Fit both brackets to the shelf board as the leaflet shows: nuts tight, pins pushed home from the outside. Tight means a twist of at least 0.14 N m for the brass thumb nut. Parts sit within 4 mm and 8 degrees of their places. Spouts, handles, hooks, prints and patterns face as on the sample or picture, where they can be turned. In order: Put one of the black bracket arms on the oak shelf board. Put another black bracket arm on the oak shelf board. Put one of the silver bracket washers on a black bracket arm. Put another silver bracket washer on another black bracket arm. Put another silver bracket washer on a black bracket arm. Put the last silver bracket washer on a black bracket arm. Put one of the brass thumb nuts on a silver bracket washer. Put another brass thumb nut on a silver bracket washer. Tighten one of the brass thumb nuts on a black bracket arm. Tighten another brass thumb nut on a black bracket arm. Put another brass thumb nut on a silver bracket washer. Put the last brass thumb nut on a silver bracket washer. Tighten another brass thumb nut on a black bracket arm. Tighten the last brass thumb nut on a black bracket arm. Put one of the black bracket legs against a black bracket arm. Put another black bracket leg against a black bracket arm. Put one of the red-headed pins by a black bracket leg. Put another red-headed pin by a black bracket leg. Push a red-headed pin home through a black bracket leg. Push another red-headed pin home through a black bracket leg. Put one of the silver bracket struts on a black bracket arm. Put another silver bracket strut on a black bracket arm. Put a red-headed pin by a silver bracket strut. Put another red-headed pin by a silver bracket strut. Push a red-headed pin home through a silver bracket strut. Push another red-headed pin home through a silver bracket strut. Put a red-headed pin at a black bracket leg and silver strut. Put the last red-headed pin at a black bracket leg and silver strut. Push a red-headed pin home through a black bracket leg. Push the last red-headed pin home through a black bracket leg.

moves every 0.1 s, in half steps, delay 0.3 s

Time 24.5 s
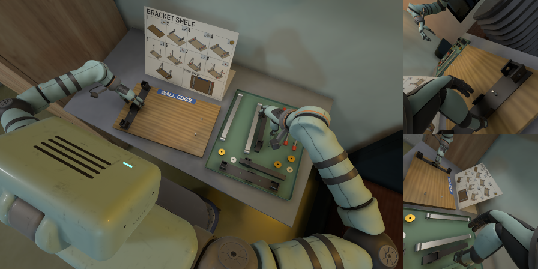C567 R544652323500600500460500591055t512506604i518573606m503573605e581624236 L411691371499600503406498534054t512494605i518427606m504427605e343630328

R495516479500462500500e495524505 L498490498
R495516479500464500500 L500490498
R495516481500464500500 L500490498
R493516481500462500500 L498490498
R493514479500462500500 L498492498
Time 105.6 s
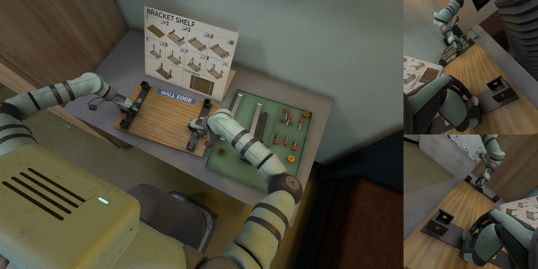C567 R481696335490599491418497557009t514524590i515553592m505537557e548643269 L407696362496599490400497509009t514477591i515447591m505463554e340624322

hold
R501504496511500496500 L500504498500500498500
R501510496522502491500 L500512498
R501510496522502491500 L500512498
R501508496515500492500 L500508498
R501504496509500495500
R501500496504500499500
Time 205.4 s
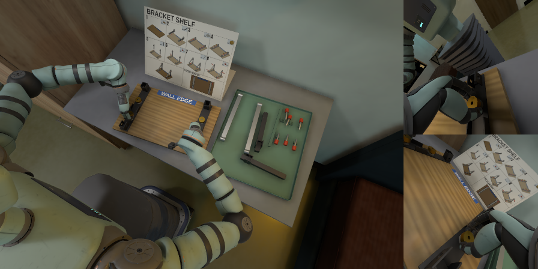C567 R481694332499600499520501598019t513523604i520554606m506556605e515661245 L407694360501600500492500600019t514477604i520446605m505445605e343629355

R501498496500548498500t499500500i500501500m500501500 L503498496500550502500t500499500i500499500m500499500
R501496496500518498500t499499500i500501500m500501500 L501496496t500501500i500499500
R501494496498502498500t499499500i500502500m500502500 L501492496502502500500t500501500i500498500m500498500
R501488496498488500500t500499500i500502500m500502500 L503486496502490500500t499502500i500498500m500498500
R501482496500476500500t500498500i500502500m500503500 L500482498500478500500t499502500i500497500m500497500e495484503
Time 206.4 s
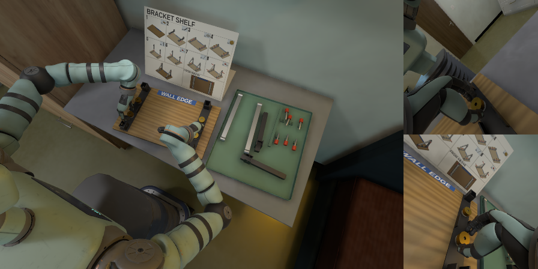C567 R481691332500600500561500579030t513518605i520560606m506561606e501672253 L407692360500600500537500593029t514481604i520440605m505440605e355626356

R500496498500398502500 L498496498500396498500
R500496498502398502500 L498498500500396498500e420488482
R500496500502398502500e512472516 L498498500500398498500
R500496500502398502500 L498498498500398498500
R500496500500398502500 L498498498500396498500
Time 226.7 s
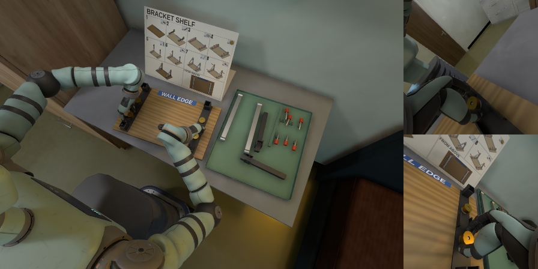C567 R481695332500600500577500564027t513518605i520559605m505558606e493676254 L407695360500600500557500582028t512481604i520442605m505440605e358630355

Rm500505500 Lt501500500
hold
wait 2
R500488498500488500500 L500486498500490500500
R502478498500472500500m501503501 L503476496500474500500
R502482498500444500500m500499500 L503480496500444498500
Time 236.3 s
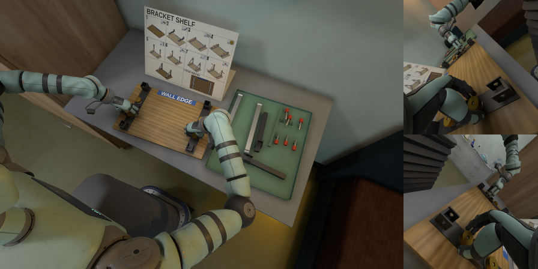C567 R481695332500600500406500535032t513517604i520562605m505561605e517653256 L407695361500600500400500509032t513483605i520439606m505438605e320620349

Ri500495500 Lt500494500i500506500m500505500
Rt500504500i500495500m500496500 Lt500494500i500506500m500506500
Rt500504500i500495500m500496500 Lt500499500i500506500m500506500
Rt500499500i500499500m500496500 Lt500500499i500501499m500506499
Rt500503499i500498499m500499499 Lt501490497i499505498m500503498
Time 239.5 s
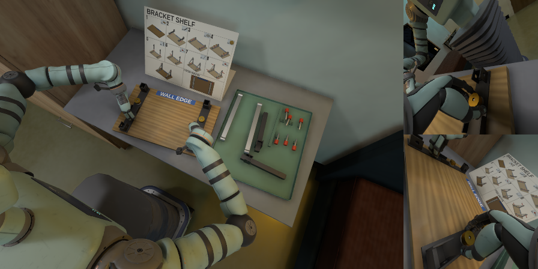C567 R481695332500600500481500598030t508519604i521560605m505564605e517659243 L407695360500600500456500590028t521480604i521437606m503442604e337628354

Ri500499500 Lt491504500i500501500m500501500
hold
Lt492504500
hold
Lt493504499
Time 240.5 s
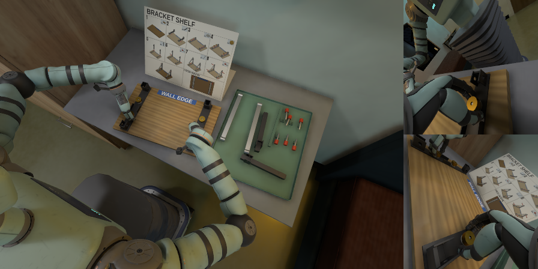C567 R481695332500600500481500598032t513517604i520562605m505562605e517659243 L407695360500600500456500590032t511482604i520438606m505438605e337628354

Lt498503500
hold
Lt499502500
R502490500500494500500 L498490498500494500500t500502501
R504478503500484500500 L499478494500484500500
R504478503500484500500 L499478494500482500500t501501501
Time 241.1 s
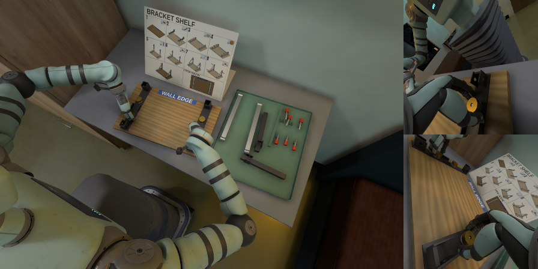C567 R481695332500600500481500598032t513517604i520562605m505562605e517659243 L407695360500600500456500590034t510484604i520438606m505438605e337628354

R500488500500492500500 Lt503498500
R498502498500488500500 L498504498500488500500
R498514498500474500500 L500516498500474500500
R500514500500474500500 L500514498500474500500
R500506498
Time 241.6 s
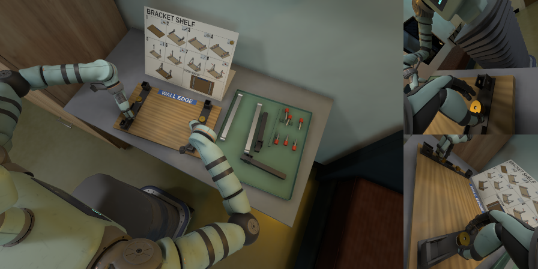C567 R481692333500600500472500596032t513517604i520562605m505562605e519656245 L407692360500600500447500585035t510486605i520438606m505438605e334626353

Rm500501500 Lt500499500
Rm501500500 L498498498t500498500i500501500m500501500
Rt500504500i500496500m500495500 Lt500494500i500506500m500505500
hold
Rt500504500i500495500m500495500 Lt500494500i500506500m500505500
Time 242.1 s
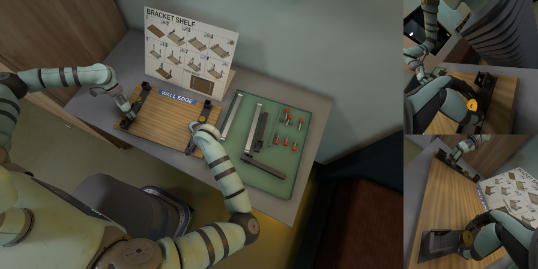C567 R481694333500600500459500591032t513517604i520562605m505561605e519656245 L407695360500600500435500576033t512484605i520438606m505438605e331628352

Rt500504500i500495500m500501500 Lt500500499i500506500m500505500
Rm500501500 Li500506500m500505500
Rt500504500i500501500 Li500506500m500505500
Rt500504499i499497499m500496499 Li500506500m501500500
Rt501513497i499492498m500491497 Li500506499
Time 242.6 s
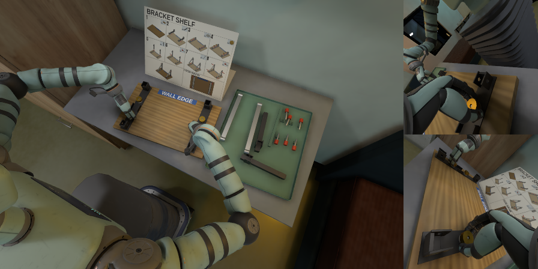C567 R481695333500600500459500591023t513521604i520557605m505557605e519656245 L407695360500600500436500576023t512480605i520446606m505445606e331628352

Rt501515495i499490497m500489496 Li500507499m500499499
Lt501494500i499503499m500504499
Rt501516495i498491498m499490497 Lt501486497i498507497m499508497
Lt502478494i497510495m499512496
Rt502517495i498490498m499489497 Lt502476492i497512495m499512495
Ri499490497 Lt501483495i498509496m500509496
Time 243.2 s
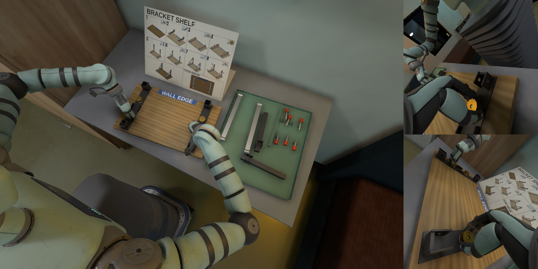C567 R481695333500600500459500591019t513524604i521555605m506556605e519656245 L407695360500600500436500576019t513481604i520452606m506446605e331628352

Rt502520493i499489496m500488495 L500496500502520500500t501482495i498510496e521498507
Rt502522492i498488496m500487495 L500498498502550500500t501484495i499509496
Rt502523491m500487494 L500498498500570500500t501481494i498511496m500510496
L500498498500578500500t499478493i498512495m500510496
L500496498500578500500t496477492i497512495m499512495
L502496498500578500500
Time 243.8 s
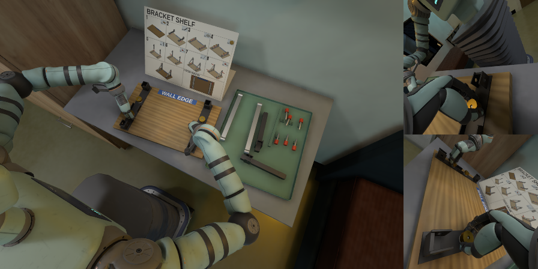C567 R481695333500600500459500591019t513524604i520554605m505556605e519656245 L407695360500600500456500590016t516479604i520453605m505448605e335628353

L505496497500558502500t493479492i497509496
L507496497502528502500t490481493e532494503
Lt494481493i498510496
hold
hold
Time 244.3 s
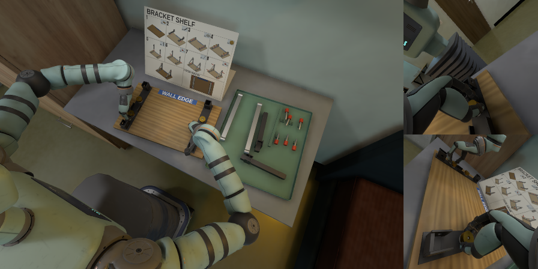C567 R481695333500600500459500591019t512523604i520554605m506555605e519656245 L406695360500600500515500599009t522475603i520455605m504451604e350629355

R498498500500518500500e490512500 L503496496500482500500t494478492i497513495m501511495
R498498500500550500500 L501496496500452498500
R498498498500572500500 L501496496500452498500
R498498498500578500500t507524491 L498496498500476500500t494480493i496508497m499510496
R498498500500578500500 Lt496483494i496504498m499509496
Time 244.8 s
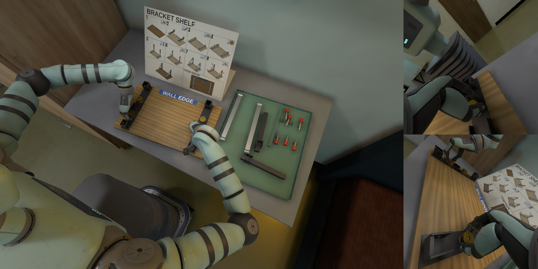C567 R481695333500600499468501595019t511523604i520554605m506555605e519657244 L407695360500600500506500600008t523475603i521457605m505451604e350628356

R500498498500578498500t513523492e451544527 Lt497483495m499510496
R500496498500558498500 Lt498482494i497506497m499511495
R500496498500528498500t518523492m498486494 Lt499479493i498508497m499512495
Lt500477491i498509496m499513493
Rt522524491
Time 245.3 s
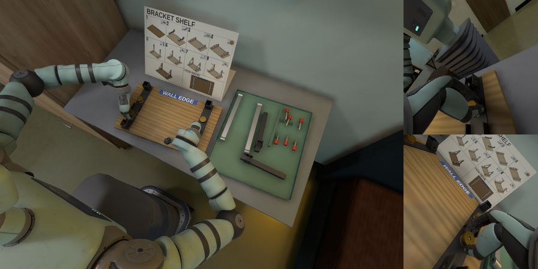C567 R481695333499600499536501593016t502525602i520552605m507556605e510666247 L407695360500600500489500599010t519476604i519457605m506450605e345629355

R500496498
Lt500477491
Rt516517495i498494498m499490496 Lt500483495i499506498m499509496
Rt505505499i499498499m500497499 Lt500495499i500502499m500503499
Rt500499500i500501500m500501500 Lt500501500i500499500m500499500
Rt500499500i500502500m500502500 Lt499501500i500498500m501499500
Rt501498500i500502500m500502500 Lt499501500i500498500m500498500
Rt502498500i500503500m500502500 Lt500502500i500497500m500498500
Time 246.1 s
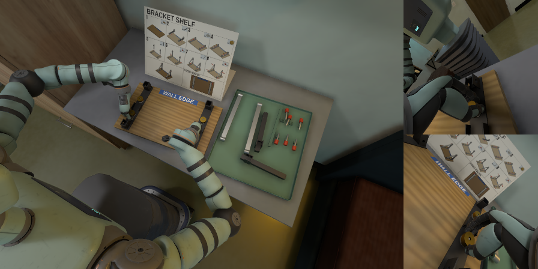C567 R481695333500600500542500591016t501525602i520551604m506556605e508668248 L407695360500600500489500599009t520476604i520458605m505450605e345629355

Rt504493501i500507500m500505500 Lt498505500i500491500m500493500
Rt509493502i500508501m500504500 Lt495510500i500484501m500490500
Rt511494502i500506501 Lt494508500i500485501m500492500
Rt508498501 Lt495503500
Rt504500501 Lt497498500
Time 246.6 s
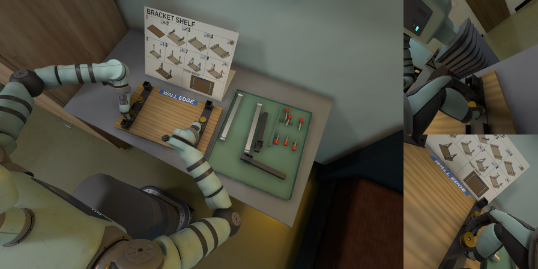C567 R481695333500600499543500590024t501521602i521556605m506559605e507668249 L407695360500600500489500599017t519479604i520454605m505446605e345629355

Rt502501500
hold
Rt501501500 Lt500498500
hold
Lt499498500
Lt499498500
R498490498 L500492498
R500470498 L500472498t499498500
R507450497502504500500 L498454498500498498500t499497500
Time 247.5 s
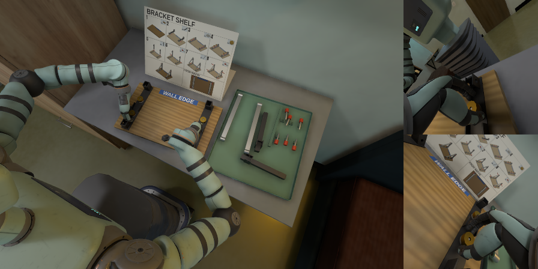C567 R481695333500600499543500590032t512517604i521562605m506562605e507668249 L407695360500600500489500599033t513484605i520439606m505439605e345629355

R525450498504516501500 L495456505498488498500
R543460498506526501500 L497470508495478495500t500499500
R553470498508530499500 L512486502493472493500t501501500
R557476499508532499500 L528494492493472493500
R559478499508534499500 L537496485493470493500
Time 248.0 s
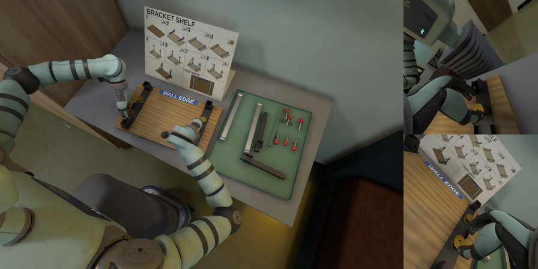C567 R484687333500600501547499588032t512517604i521562605m506562605e508667250 L406688360501600500486500599031t512482605i520439606m505439605e342625355

R557480497510536500500 L542498480491468493500
R555480496510534500500 L542498478491468493500e500510498
R555478498508534499500 L542496478493470493500
R557478499508534499500e503492507 L544496478493470491500
R553480498508532499500e505492507 L542498478493472491500
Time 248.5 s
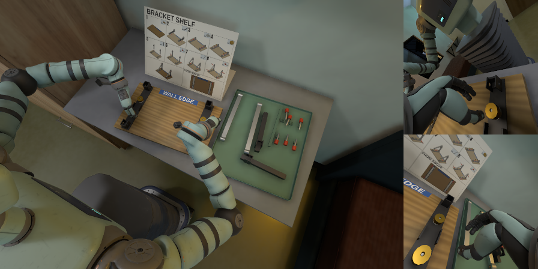C567 R499681333501600509572493569032t512517604i521562605m506562605e509666249 L414687359508599494459509591032t513483605i520439606m505439605e340627355

R545482497506526499500 L533498481495476493500
R533486499506520499500 L524498486495482495500
R516490498504512499500 L513496492496490497500
R507494497 L505498495
R502496498500502500500
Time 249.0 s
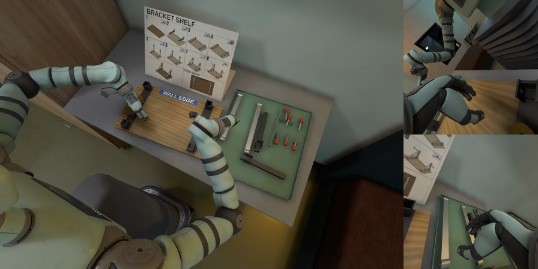C567 R514676334504599515589490544032t512517604i521562605m506562605e510665250 L426687353517598491437518576032t513483605i520439606m505439605e340630354

hold
hold
hold
L498496498
hold
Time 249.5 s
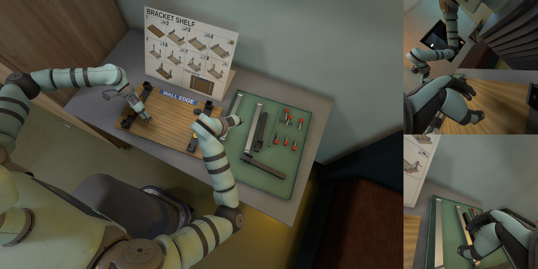C567 R517675334505598517592489539032t512517604i521562605m506562605e509665251 L428687352518598490434520573032t513483605i520439606m505439605e340630354

R496496497
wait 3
Lt500501500i500498500m500499500
Lt500508501i500491501m500494501
Lt500517501i499481501m499485502
Lt500524499i498479499m499478500
Lt500521497i498481497m498478499
Lt500513497
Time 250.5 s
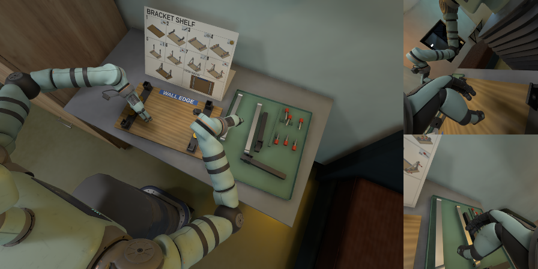C567 R516675334505598517591489539032t512517604i521562605m506562605e509665251 L428686352518598490434519573035t513484605i520436606m505437605e340630354

hold
hold
hold
hold
hold
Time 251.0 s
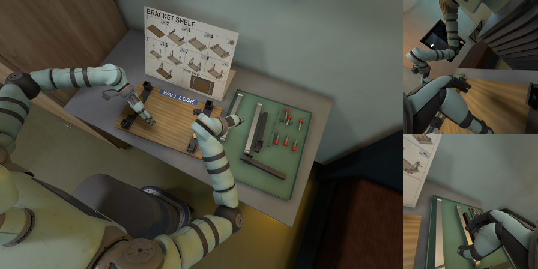C567 R516675334505598517591489539032t512517604i521562605m506562605e509665251 L428686352518598490434519573081t513510603i518411604m503411606e340630354

hold
Rt500496501i499505501m500502501
Rt500488501i499514501m499509501
Rt500479500i498522500m499519501
Rt501477498i498522498m498523500
Rt501483498m498519499
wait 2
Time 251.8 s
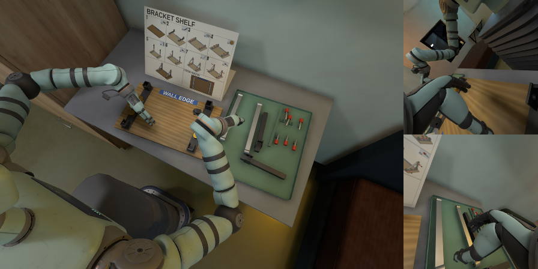C567 R516675334505598517591489539062t512503606i519579607m505575607e509665251 L428686352518598490434519573081t513510603i518411604m503411605e340630354

hold
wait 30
R523504497504512501500t500506501i500497501m500497500
R545512499508526503500t500512501i500492501m500492500
R555516500511532506500t500515501i500488501m500489500
R557516501511532506500t499512500i500489500m500489500
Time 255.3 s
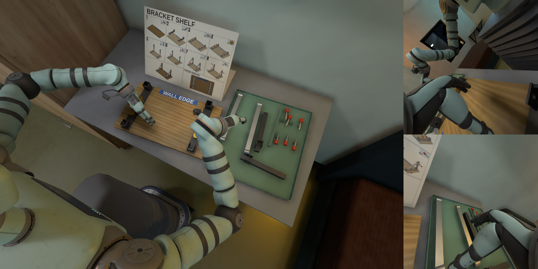C567 R516675334505598517591489539080t513490603i518589604m503589605e509665251 L428686352518598490434519573081t513510603i518411604m503411605e340630354

R557514499511532506500t499511500i500490500m500488500
R555514498511534506500t500512500i500490500m500488500e505492509
R555514498509534505500t500507500i500489500m500488500
R555516498510532503500t500505500i500490500m500489500
R555516498512532504500t500504500i500495500m500494500
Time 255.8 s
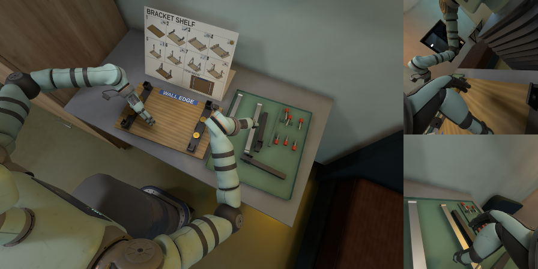C567 R531680335505597524599492511055t513507605i518574606m503576605e509665251 L428686352518598490434519573081t513510603i518411604m503411605e340630354

R555514498512532504500i500496500m500496500
R545510499508526503500t500501500i500497500
R533508499506520503500t500507499i500493499m500496499
R518502499504512501500t500501500i500500499m500500499
R507500497502504500500i500502500m500501500
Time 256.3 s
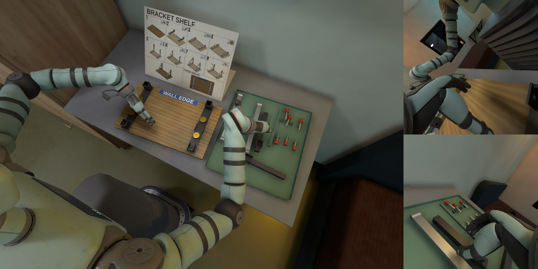C567 R547685335509595531598498479033t513516605i518562606m503562606e509663254 L428686352518598490434519573081t513510603i518411604m503411605e340630354

hold
R500496498
hold
hold
hold
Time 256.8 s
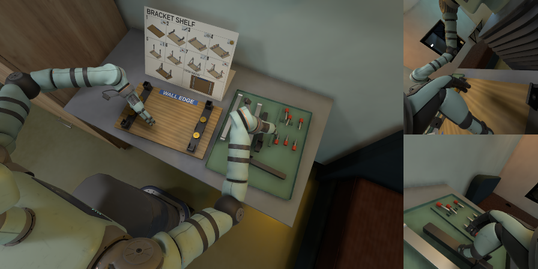C567 R552687335510594533595500470030t513518605i518561605m503561605e509662256 L428686352518598490434519573081t513510603i518411604m503411605e340630354

hold
hold
hold
hold
hold
R498496498500502500500
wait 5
R496520497
R496542497e499502494
R498544498
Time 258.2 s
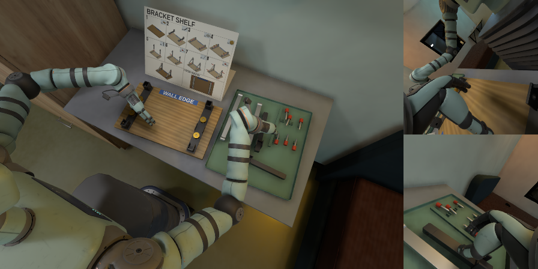C567 R552686335511594532595500469030t513518605i518561606m503561605e509662257 L428686352518598490434519573081t513510603i518411604m503411605e340630354

R501534496
R501524496
R503514496
R509504493
R511498494
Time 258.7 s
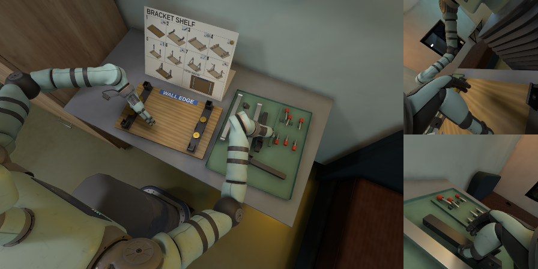C567 R552696335511594532595500469030t513518605i518561606m503561605e509663255 L428686352518598490434519573081t513510603i518411604m503411605e340630354

R505488497
R496482497
R494486499
hold
hold
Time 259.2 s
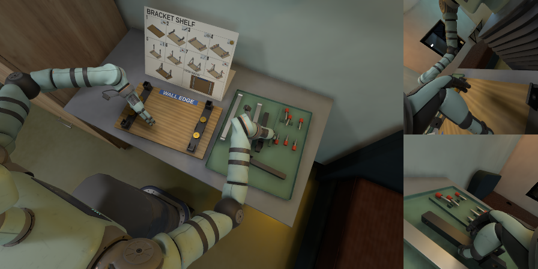C567 R553697335511594532595500469031t513517605i518561606m503561605e509663254 L428686352518598490434519573081t513510603i518411604m503411605e340630354

hold
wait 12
R496506499500502500500
R496514499
R496510499500502500500
R498504500
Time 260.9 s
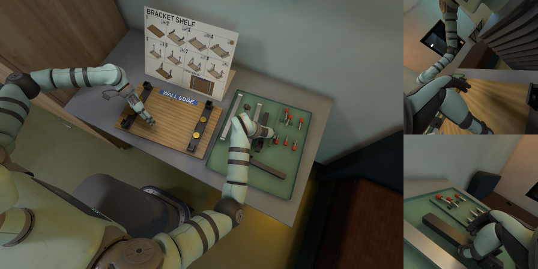C567 R553696335511594532595500469031t513517605i518561606m503561605e509663255 L428686352518598490434519573081t513510603i518411604m503411605e340630354

R498500498
hold
hold
Rt500504500i500496500m500497500
Rt500506500i500494500m500495500
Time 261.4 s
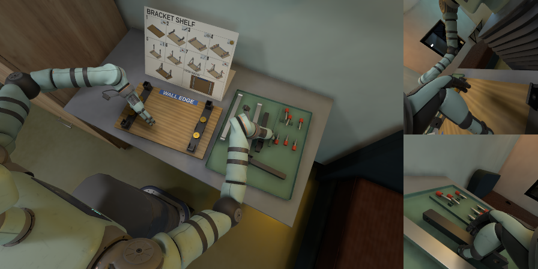C567 R552699335511594532595500468031t513517605i518561606m503561605e508664255 L428686352518598490434519573081t513510603i518411604m503411605e340630354

Rt500506500i500494500m500495500
Rt500506500i500494500m500495500
Rt500500499i500494500m500495500
Rt500499500i500494500m500495500
Ri500499500m500495500
Ri500500499m500494500
